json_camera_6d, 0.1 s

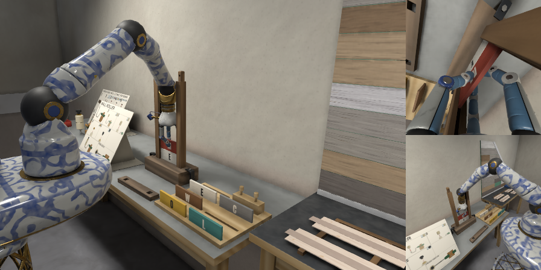R -145 38 1298, 1 94 33, 75 -22 62, 19, tips 0 -7 147, 21 11 147, -20 12 146. Base. Camera 497, 2 -96 -27
{"arm": {"position": [-0.145, 0.038, 1.298], "rotation": [-0.656, -0.241, 0.715, 0.754, -0.223, 0.618], "gripper": 0.019, "thumb": [0.000, -0.007, 0.147], "index": [0.021, 0.011, 0.147], "middle": [-0.020, 0.012, 0.146]}, "base": [0.000, 0.000, 0.000]}

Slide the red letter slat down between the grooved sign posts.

{"arm": {"position": [-0.145, 0.041, 1.298], "rotation": [-0.656, -0.242, 0.714, 0.754, -0.223, 0.617], "gripper": 0.019, "thumb": [0.000, 0.007, 0.139], "index": [0.019, 0.012, 0.146], "middle": [-0.020, 0.011, 0.147]}, "base": [0.000, 0.000, 0.000]}
